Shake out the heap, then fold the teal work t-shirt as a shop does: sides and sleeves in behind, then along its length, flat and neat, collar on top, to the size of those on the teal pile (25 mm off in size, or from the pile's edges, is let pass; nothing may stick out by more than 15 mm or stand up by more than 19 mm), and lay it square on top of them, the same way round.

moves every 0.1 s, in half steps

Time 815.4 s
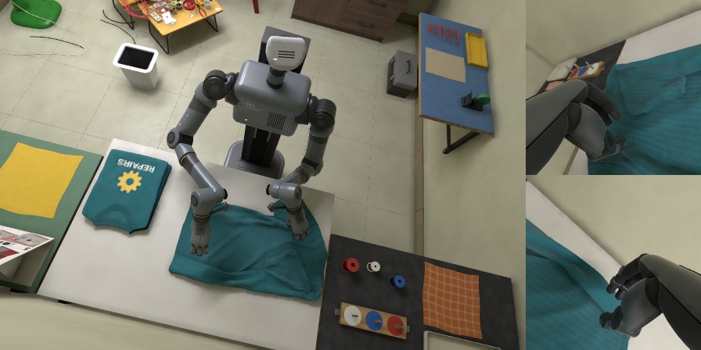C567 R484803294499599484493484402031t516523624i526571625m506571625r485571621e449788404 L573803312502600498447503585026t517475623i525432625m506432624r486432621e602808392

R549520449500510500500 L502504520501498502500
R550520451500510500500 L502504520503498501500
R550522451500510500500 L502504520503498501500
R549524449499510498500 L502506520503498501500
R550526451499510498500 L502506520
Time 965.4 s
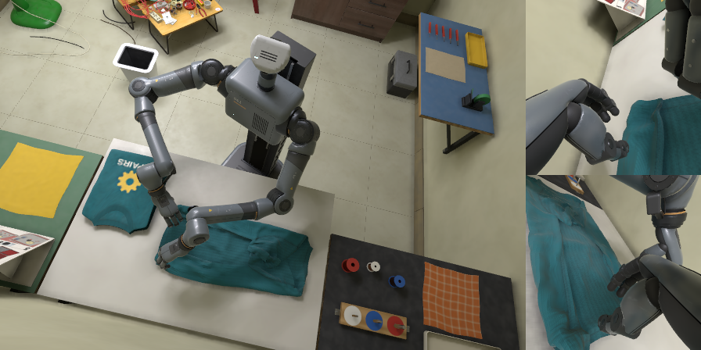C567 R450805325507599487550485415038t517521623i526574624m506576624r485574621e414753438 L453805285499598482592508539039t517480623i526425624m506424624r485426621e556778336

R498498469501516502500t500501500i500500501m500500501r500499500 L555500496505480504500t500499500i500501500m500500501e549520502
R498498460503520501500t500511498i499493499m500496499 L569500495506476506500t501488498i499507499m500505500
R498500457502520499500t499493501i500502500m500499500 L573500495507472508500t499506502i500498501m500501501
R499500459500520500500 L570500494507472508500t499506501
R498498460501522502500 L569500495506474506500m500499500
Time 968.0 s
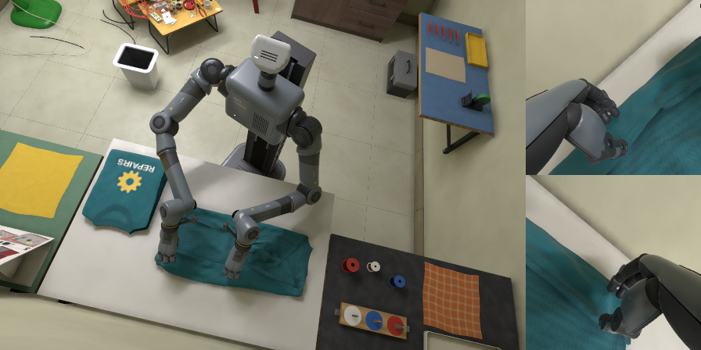C567 R451817289498599488483488402036t517521623i526573624m506573624r485574621e436765407 L509817277496599488531512594037t516480623i526427625m506427625r485426621e592796353

R500510504 L499512498
R502510503 L500512500
R502510503 L500512500
R502510503499502503500 L500510500
R500510504 L500510500
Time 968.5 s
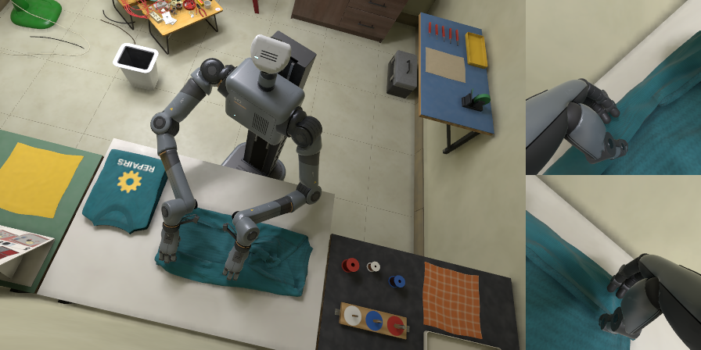C567 R451820290497599488483488402036t517521623i526573624m506573624r485574621e436767408 L509820276496599488531512594037t516480623i526427625m506427625r485426621e592797354

R500510504500500500500 L500512500
R501510502 L500512500
R500510500 L500510500
R500510500 L502510499e503500498
R500510500 L502512499e503500498
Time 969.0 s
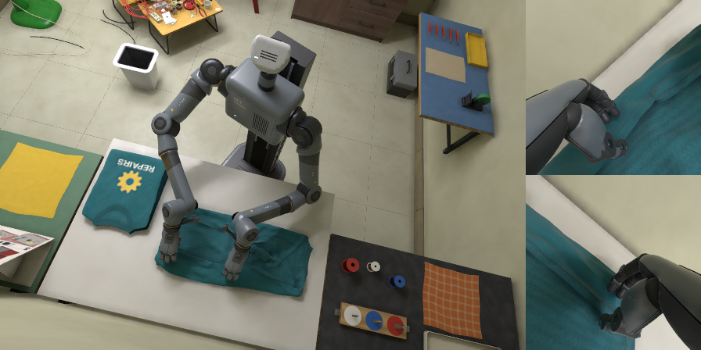C567 R451823291497599488483488402036t517521623i526573624m506573624r485574621e437768408 L509824276496599488531512594037t516480623i526427625m506427625r485426621e592797354

R500510500 L500512500e502500499
R500510500 L499512503
R498510501 L501510502
L500506500
R500502500
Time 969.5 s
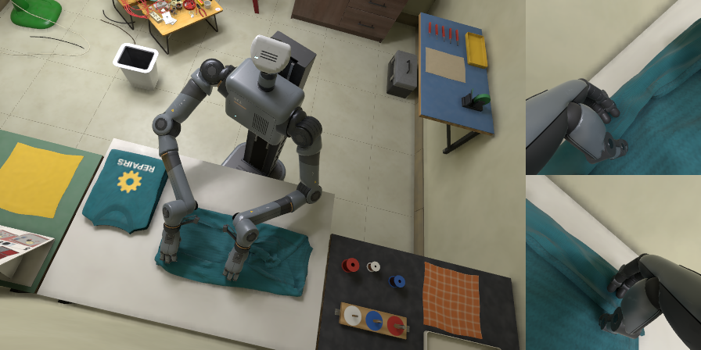C567 R451825291497599488483488402036t517521623i526573624m506573624r485574621e438769408 L509826276496599488531512594037t516480623i526427625m506427625r485426621e593797355

hold
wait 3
Rt500502500i500498500m500498500r500497500 L500500500500498500500t500497500i500504500m500503500r500504500
Rt500505500i500496500m500495500r500495500 L499500498t500495500i499506500m500505500r501506500
R501500497r500495500 Lt500495500i499506500m500505500r501506500
R500500496t500504500i500496500m500495500r500495500 L498500497t500495500i499506500m500505500r501506499
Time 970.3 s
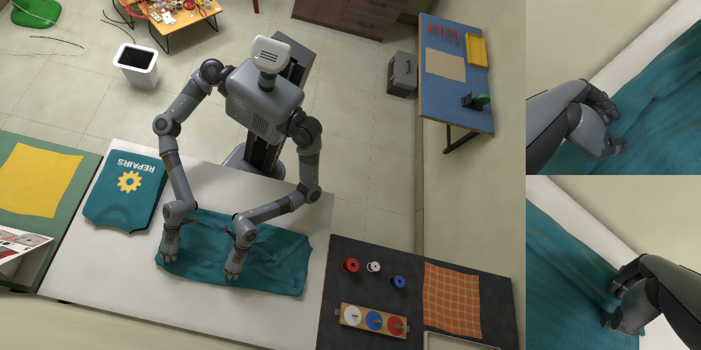C567 R451825291497599488483488402030t517524623i526570624m506570624r485570621e438769408 L509826276496599488530512595029t516477623i525431625m506430625r485431621e592797355

R500500496t500503500i500496500m500495500r500495500 L500500496t500496500i499506500m500505500r501506499
Rt500503500i500496500m500495500r500495500 L500500496t500496500i499506500m500505500r500506500
R499500498t500503500i500496500m500495500r500495500 Lt500496500i499507500m500505500
R498500497t500503500i500496500m500495500r500495500 L499500498t500496500i499507500m500505500r500505500
R500500496t500504500i500496500m500495500r500495500 L498500497t500495500i499507499m500505500r500505500
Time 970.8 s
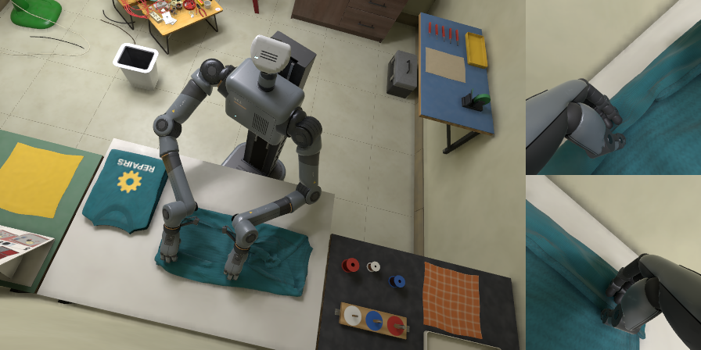C567 R451825290497599488483488402018t517529623i525564624m506562624r486562621e439769407 L509826275496599488530512595015t516471624i525441625m506438625r486439621e592797354

R500500496t500504500i500496500m500495500r500495500 Lt500495500i499507499m500505500r500505500
Rt500504500i500496500m500495500r500495500 L499500498t500495500i499506500m500505500r500505500
R499500498t500504500i500496500m500495500r500495500 L500500496t500495500i500505500m500505500r500505500
R498500497t500504500i500496500m500495500r500495500 Lt500494500i500505499m500506500r500505500
Rt500504500i500496500m500495500r500495500 L499502498t500494500m500506500r500506500
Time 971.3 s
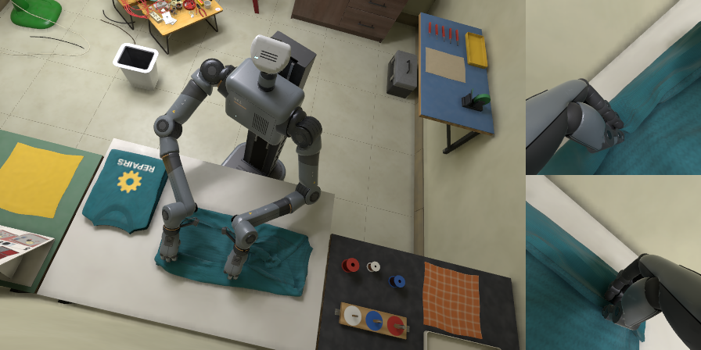C567 R451826289497599488483488402004t517535623i524557625m506554625r487554621e439769406 L509826274496599488530512595001t516465624i524449625m506446625r487448621e591797354

Rt500504500i500495500m500495500r500494500 L499502498m500506500
R502500499t500505500i500495500m500495500 Lt501487496i499507497m500504497
Rt500505500i500495500 Lt504471488i499517493m500509495
Rt500507499i499494499 Lt507458478i498525487m500513492
Rt501511497i500494498m500495498 Lt507456475i498528485m500514492
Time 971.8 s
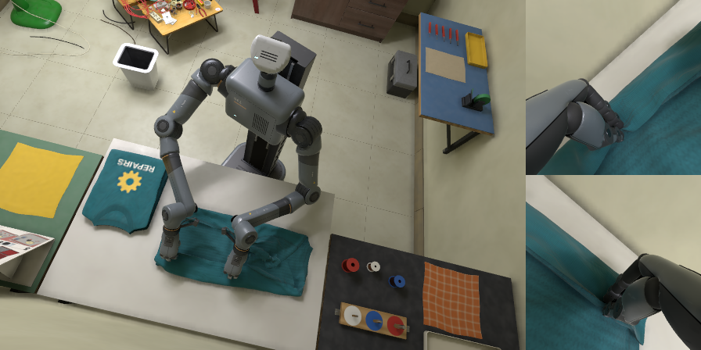C567 R451826288497599488483488402000t516536625i524553625m506550626r487548621e440769406 L509826274496599488530512594000t516464625i524449625m506449625r487452621e591797353

Rt503527489i499485494m500491495
Rt506540479i498478489m500486492 Lt508456475
Rt508544475i498475487m500485491
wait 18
R500496504 L502494503
R501490509 L504488507
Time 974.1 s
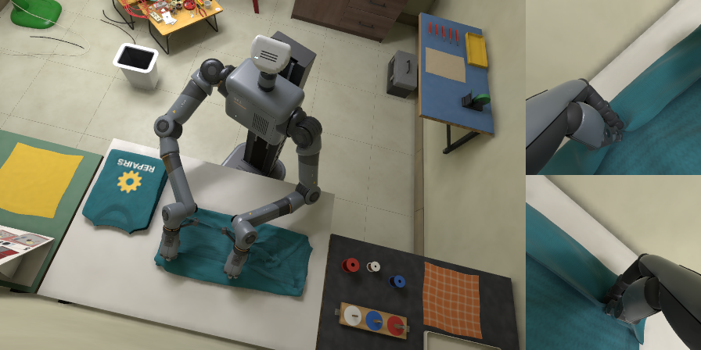C567 R451825289497599488483488402000t515540624i524551625m506550626r487548621e439769407 L509826274496599488530512594000t514463624i524450625m506449625r487452621e591797354

R498484513 L504484511
R500484516 L504484516i498526486
R502488520 L505490520
R503494521 L506494522
R504496523 L505496525
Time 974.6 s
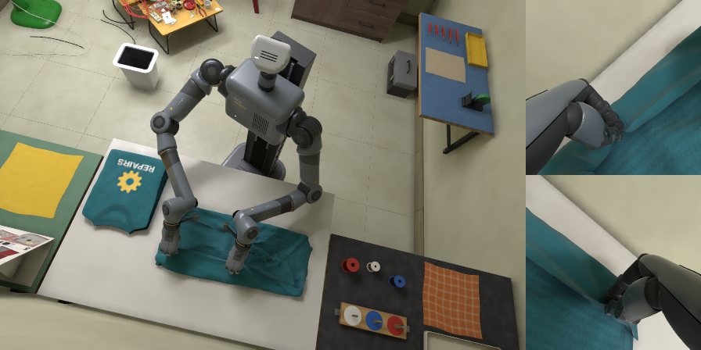C567 R451822293497599488483488402000t515540624i524551625m506550626r487548621e435769411 L510823278496599488530512595000t514462624i524450625m506449625r487452621e594798355

R502498524e483498519 L506498527
R505500525 L506500527
R505502525 L505500525
R507504524 L505504525
R504506523 L504506523
